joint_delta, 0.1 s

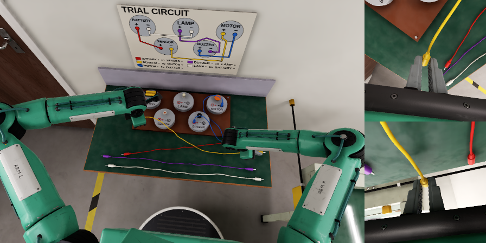R joints 93 33 -129 107 68 -98 -9, 515 -323 43, 4 -72 -70, 100 0 5, 11. L joints 105 43 -111 113 86 -82 5, 556 219 186, 12 16 -98, -89 -42 -17, 11. Torso joints 579. Camera 167 -13 1047, 42 5 -91, 10 -100 -1

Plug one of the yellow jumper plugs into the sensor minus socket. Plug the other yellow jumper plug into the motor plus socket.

R548537535528541518516489 L501500500500501499500489
